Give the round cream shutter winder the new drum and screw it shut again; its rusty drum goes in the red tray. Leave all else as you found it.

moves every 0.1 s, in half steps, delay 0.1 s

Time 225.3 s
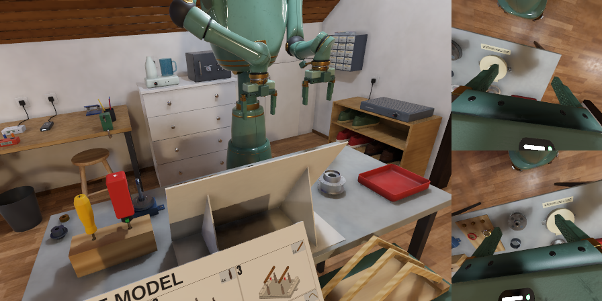C526 R525578484499600501593500537110e464485490 L588574508501600500593499537110e581523579

hold
R487498494500506500500 L501500502497504502500
R468494482500514500495 L505500504490512503497
R448492468500524500500 L509502507485518506500
R433490458500532500494 L510504508482524508500
R426488453500538500500 L511506510480528509500
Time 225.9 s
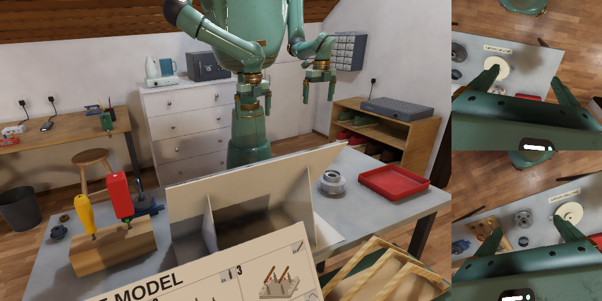C526 R515577478499600501598500522102e455483490 L589574509496600491597506525107e586525585

R425488451500538500497 L512504512477528509496
R425488451500536500500 L512502512477528509500
R422488451500538500497 L512502512477528509500
R420488452500538500500 L511502510477528509500
R422490451498536501497 L509504511478528510497
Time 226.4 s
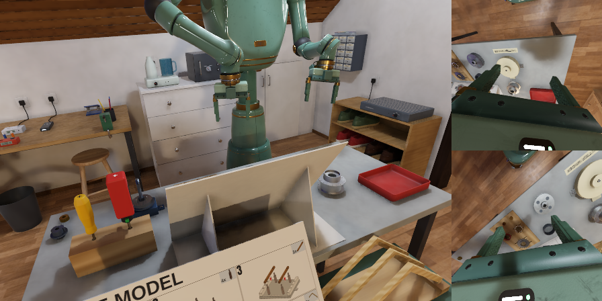C526 R497574467500600501600500491096e443480492 L592575512485596476599515500103e594526595

R422490451498536501500 L510502513478528510500
R424488454500538500497 L510502513478528510500
R420488452500538500500 L510502513477528509500
R422488451500538500497 L510502513477528509496
R423490452500536500500 L510502513478528510500
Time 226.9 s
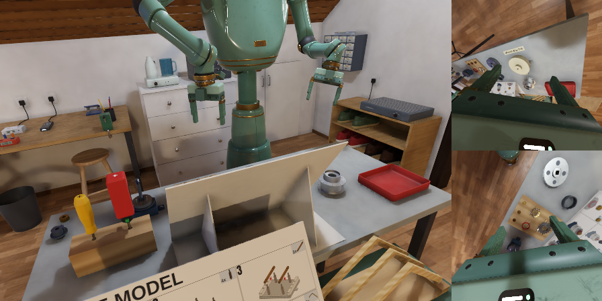C526 R475571453500600501589500455087e432476495 L594576515467587463592521468096e604524606

R423490452500536500497 L510502513478528510500
R422488451498538501500 L511502514477530509500
R425488451498538501497 L509500516477528509496
R422488451498538501500 L509500516479528508500
R423488452500536500497 L509502516480528509500
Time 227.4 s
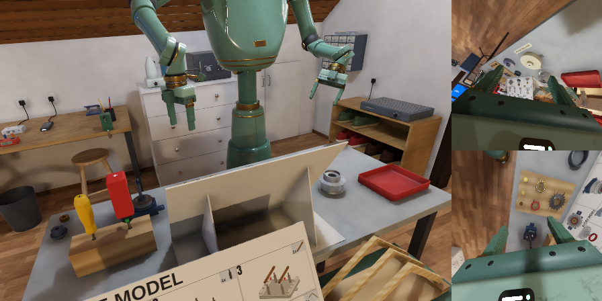C526 R457568441500600500571500430081e429475496 L596576518451577458580520444092e609522610

R423488452500536500500 L509502516478530510500
R427490450498536501500 L509500516477528509496
R432490456498532501500 L509500516477528509500
R441490463498528501497 L507500517477530509500
R455494471498522501500 L509500516477530509500
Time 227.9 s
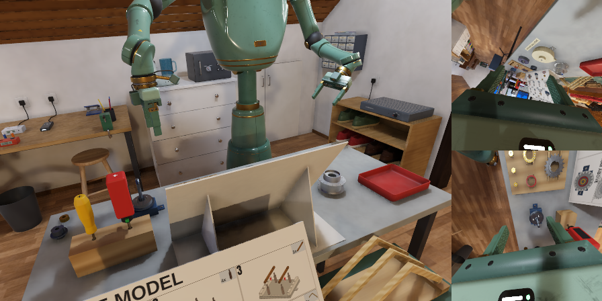C526 R438566429500600500546500411075e435477494 L599577522434564460561513422088e612520610

R470496481500514500500 L509500516480528509500
R485498490500508500500 L509500516482524508500
R496498498 L506500515483522507497
L503500512487516505500
L501500509492512502500
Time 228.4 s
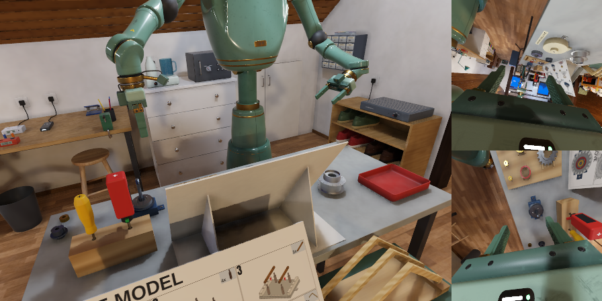C526 R432565426501600500537500407075e448480490 L601577526421551466540501408085e615519604

L500498504497506502500
hold
L501500502
hold
hold
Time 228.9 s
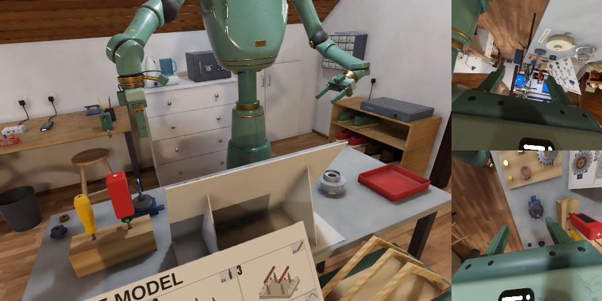C526 R432565426500600500537500407075e448480490 L601577527420550468537500407085e616519603

hold
Re491500501
R499498498e475498505
Re466496506
Re464496505 Le501514506
Re465498507 L500498500e502516508
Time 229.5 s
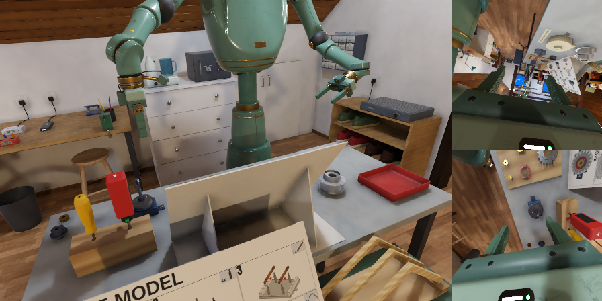C526 R432565426500600500537500407075e444480491 L601577527420550468537500407085e616520604

Re465502507 Le503520510
Re469504507 Le507520512
R501498502500500500500e469506507 Le510522513
Re471506506 L501498502e510522513
Re471510506 Le510526513
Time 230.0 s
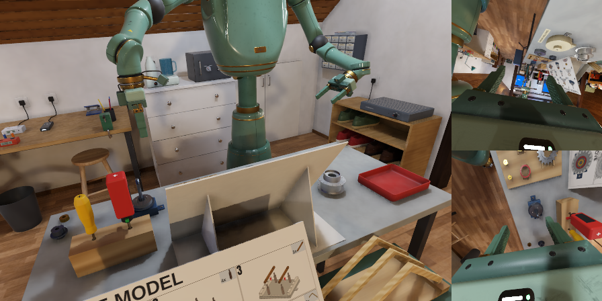C526 R432565426500600500537500407075e436481492 L601577527420550468537500407085e617525606

Re475512505 Le513528513
R500498500e475514505 L500498500e513530513
Re477514504 Le514532512
Re477516504 Le514532512
R501498502e478518506 L500498500e516532511
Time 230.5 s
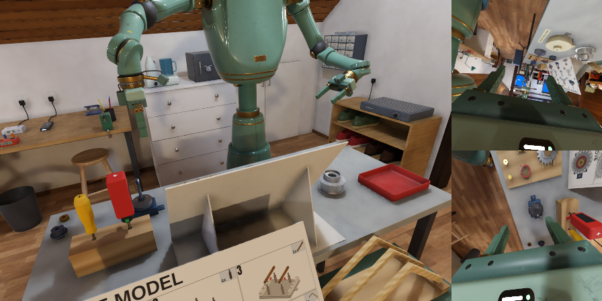C526 R432565426500600500537500407075e428485494 L601577527420550468537500407085e621535611

Re480520505 Le518530510
Re482520506 Le518532510
Re484522505 Le518532510
Re484524505 L500498500e517532509
Re486524504 L503498501e518530508
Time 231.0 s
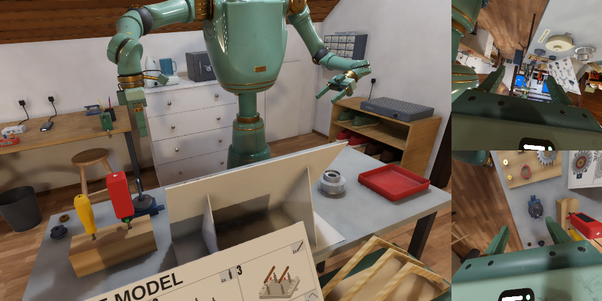C526 R432564426500600500537500407075e423490495 L601577527420550468537500407085e626543614

Re486524504 Le517530506
Re488524503 Le517530506
Re489524504 Le517528506
Re490524503 Le519528505
Re490526503 Le518528503
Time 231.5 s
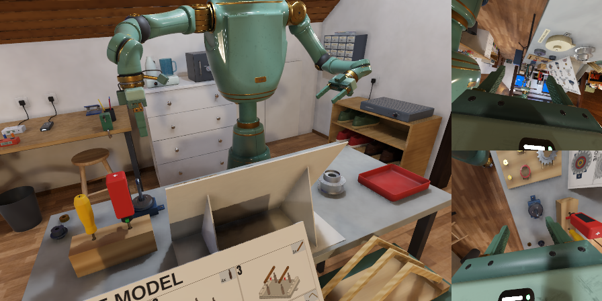C526 R432564426500600500537500407075e420495496 L602577527420550468537500407085e630549615

Re490528503 Le518528503
Re492528502 Le518526503
R498500501e492526502 Le520526502
Re492528502 Le519526500
Re494528501 Le519526500
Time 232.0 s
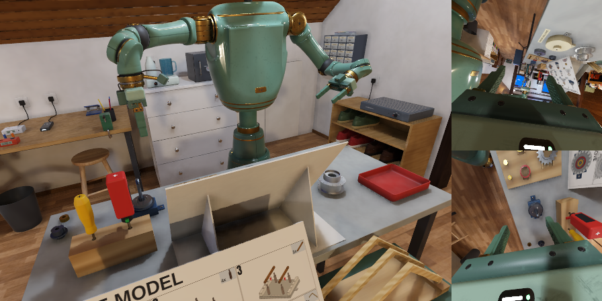C526 R432564426500600500537500407075e418502497 L601577527420550468537500407085e635556615

R501500502e496528500 Le519526500
Re496530500 Le518526499
Re497528499 Le516524500
Re499522498 Le513518499
R500500500e499518498 Le512514500
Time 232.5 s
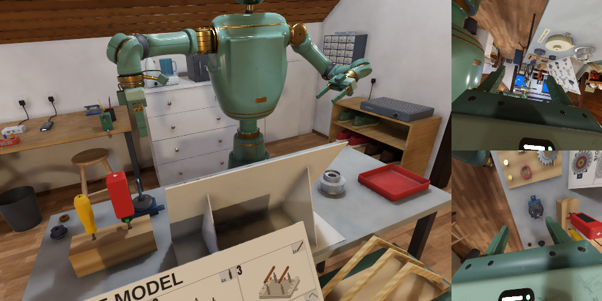C526 R432565426500600500537500407075e417510497 L601577527420550468537500407085e640562615

Re499516498 Le511512498
Re499514498 Le509512499
Re499512498 Le507510500
hold
R500502500e500508500 Le503506501
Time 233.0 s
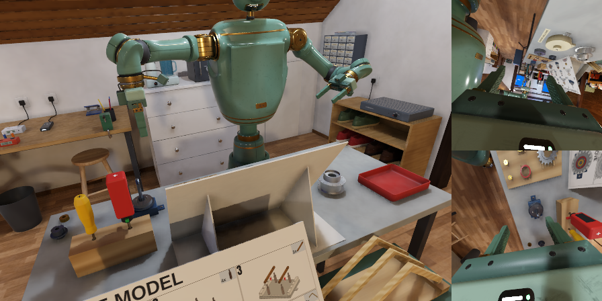C526 R432565426500600500537500407075e416514497 L601577527420550468537500407085e643566615

L501502502
hold
L500500500
hold
hold
hold
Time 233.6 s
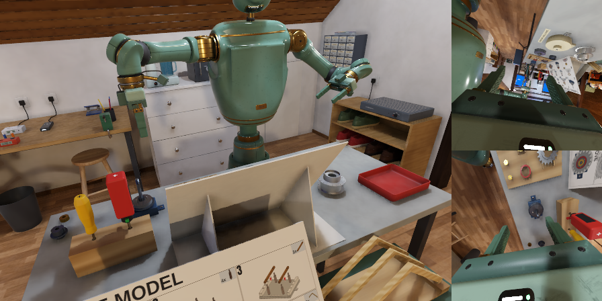C526 R432565426500600500537500407075e416515496 L601577527419550468537500407085e643566614

B501499500
B504498500
B508496500
B513493500
B517490500
B520488500
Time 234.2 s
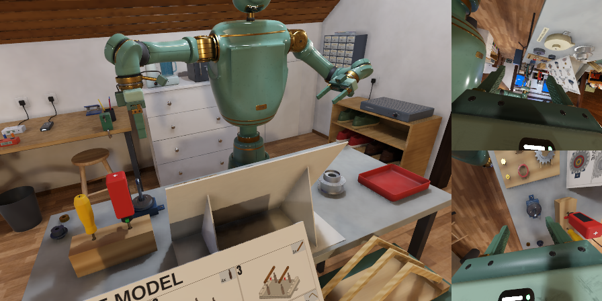C526 R432565421500600500537500407075e416515491 L601577523419550468537500407085e642566609

B523487500
B527486500
B529484500
R500500500 B531483499
B532482499
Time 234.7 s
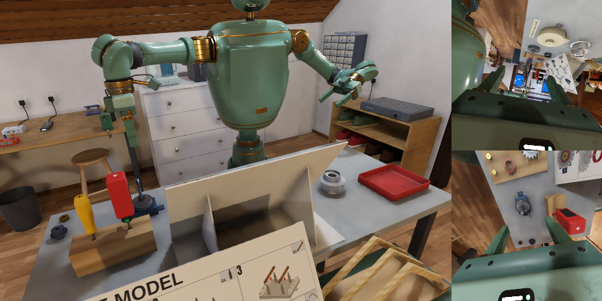C526 R430565406500600500537500407075e413515475 L599577507419550468537501407085e640566593

B532482500
B531483500
B530484500
B528484500
B526485500
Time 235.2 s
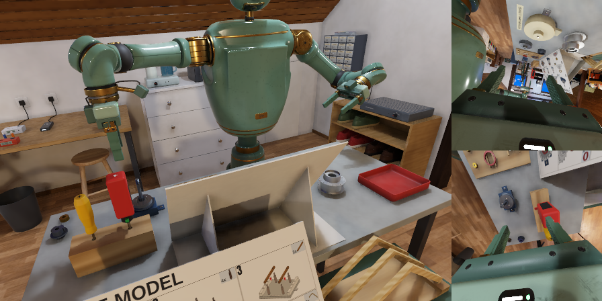C526 R427565388500600500537500407075e411515457 L597577489419550468537501407085e638566575

B523487500
B520489500
B516491500
B512494500
B508496500
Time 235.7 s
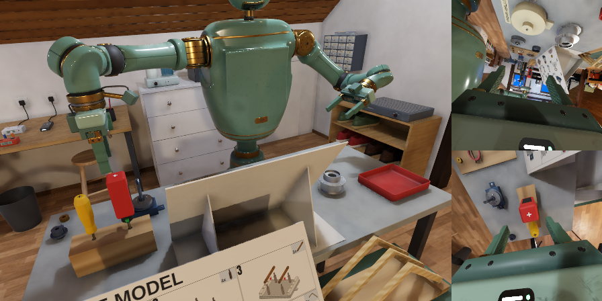C526 R426565376500600500537500407075e410515447 L595577477419550468537501407085e636566565

hold
hold
hold
hold
hold
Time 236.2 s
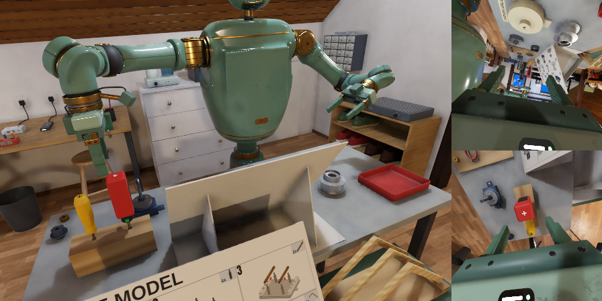C526 R425565375500600500537500407075e409515445 L595577475419550468537500407085e636566563

R510512508
R519526517500498500500
R517542513
R506552506
R500558500
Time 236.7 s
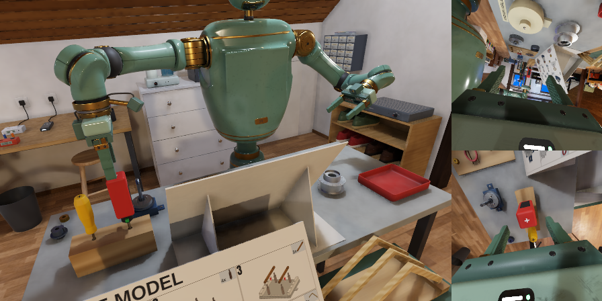C526 R428570376500600500538500407075e408516446 L595577475419550468537500407085e636566563

R498556501
R500554500
R501550502
R500540500
R500528500
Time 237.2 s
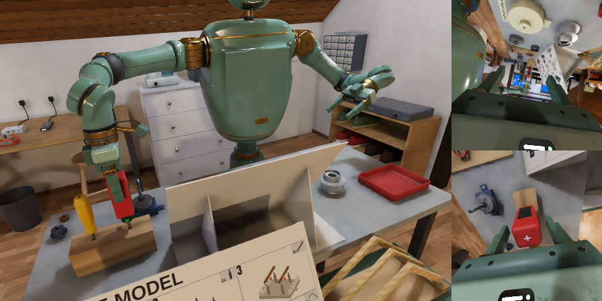C526 R428586377500600501538500407075e409522446 L595577475419550468537501407085e636566563

R500514500
hold
hold
R500498500500500500460
R500498500500500500460
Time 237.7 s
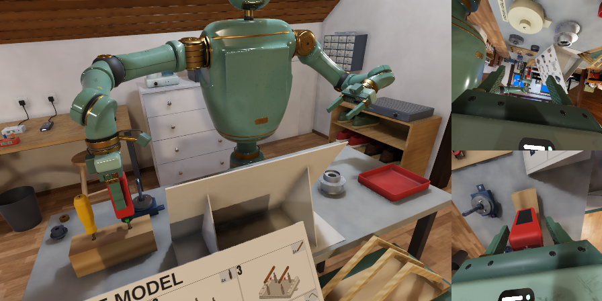C526 R428589377500600500538500407075e409522446 L595577475419550468537501407085e636566563

R500498500500500500460
R499500503500500500490
R499500503500500500490
R499498503500500500490
hold
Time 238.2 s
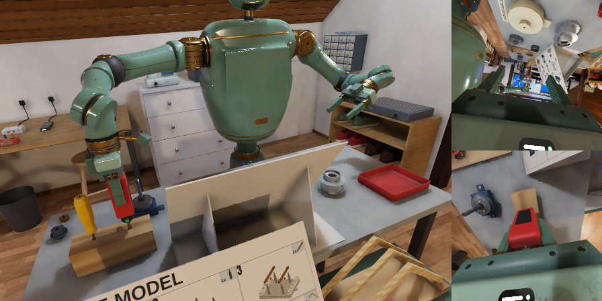C526 R428588376500600500538500408042e409522446 L595577475419550468537501407085e636566563

hold
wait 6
R499470503
R499444503
R501422502
R501416502
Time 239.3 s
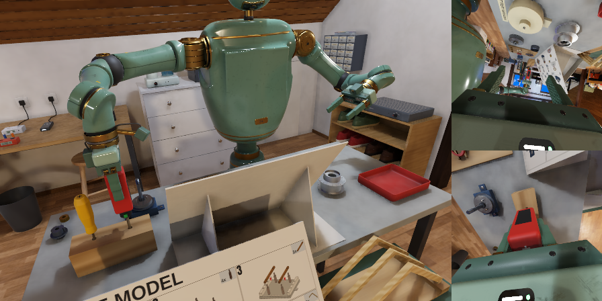C526 R428581377500600500538500408042e408519446 L595577475419550468537501407085e636566563

R501414502
R504420502
R522436513
R543456526
R567476542
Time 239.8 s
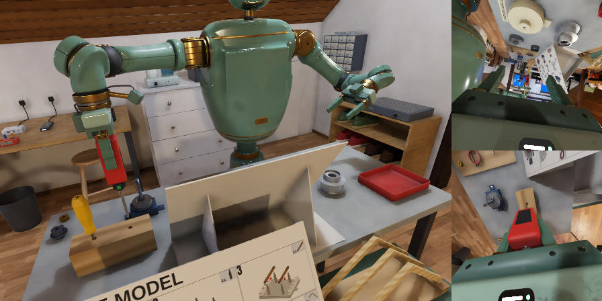C526 R431563378500600500538500407042e407514447 L595577475419550468537501407085e636566563

R584490552
R593498559
R594500561
R594500561
R593500559
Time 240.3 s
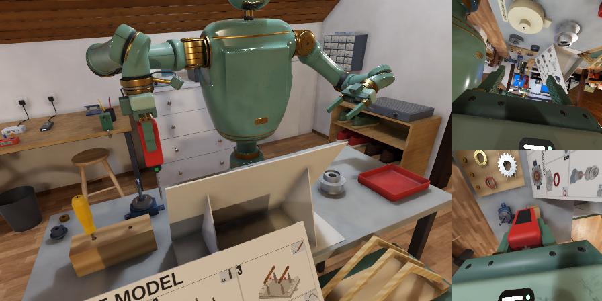C526 R453561392500600500538500407042e407515447 L595577475419550468537501407085e636566563

R596498560
R596500560
R596500560
R595500558e538498466
R596500560e549496462
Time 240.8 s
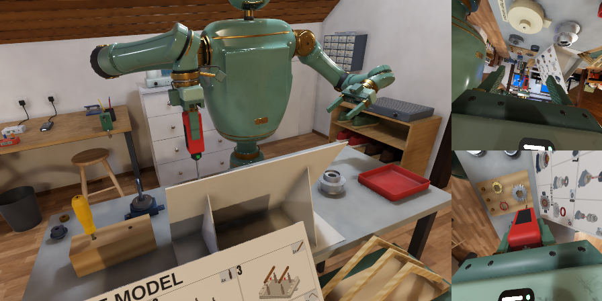C526 R475562406500600500538500407042e413516442 L595577475419550468537501407085e636566563

R593498559
R594498561
R594500561
R596500560
R595500558
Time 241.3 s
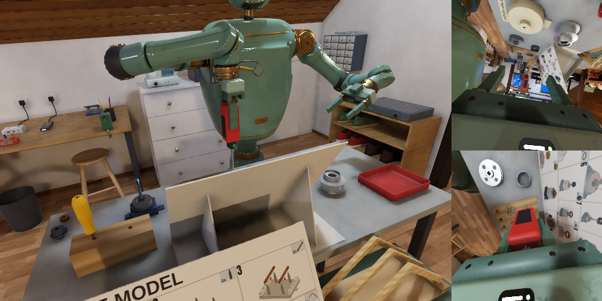C526 R501562422499600500538500407042e432516429 L595577475419550468537501407085e636566563

R596500560
R594500561
R594500561
R596500560501502497500
R596500560
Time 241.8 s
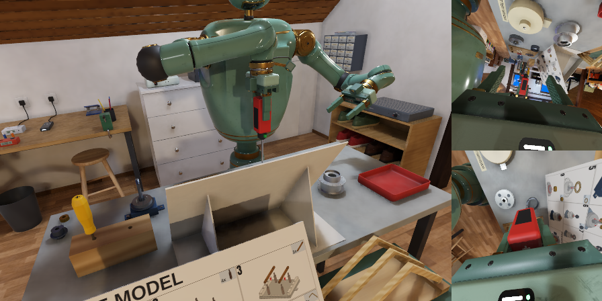C526 R523563436499600500538500407042e453517423 L595577475419550468537501407085e636566563

R596500560 L498498501498500501500
R594500561e610508509 L486494496496500509500
R594498561e611510518 L472488491492500518500
R593498559 L460484487487500526500
R592500557 L451484485487500529500
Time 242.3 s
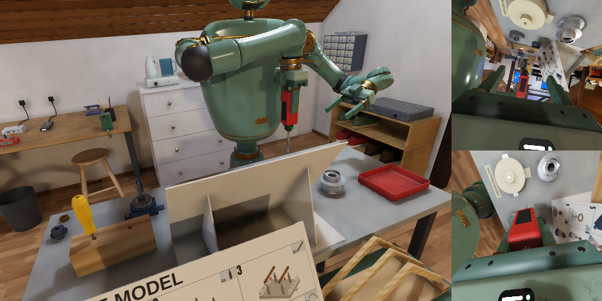C526 R548563451499600500537500407042e481518424 L592576474416544467537501407085e634569562

R582500552 L446492483489500525500
R567498542 L447500480495500515500
R548498530 L443506478497500506500
R531498521 L440512477
R515498510 L437516477e463534473
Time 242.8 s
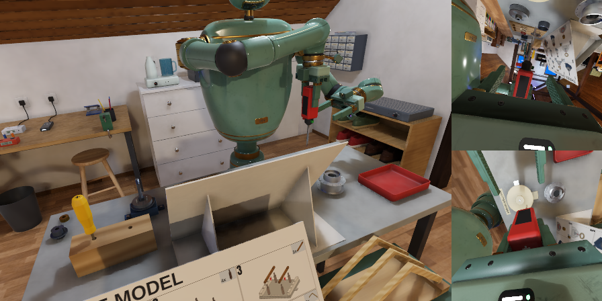C526 R566563463500600500537500407042e502518432 L579575469410526465537500407085e625578558

R505498504 L440516477
L452512482
L465508488
L483504494
hold
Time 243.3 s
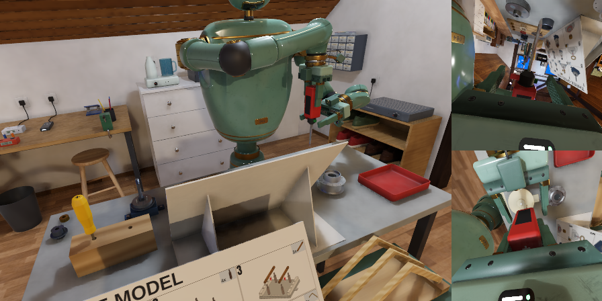C526 R568563464500600500537500407042e504518433 L565578464410526464537500407085e617585552

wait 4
R500498500
hold
hold
hold
L502500492
L506500483
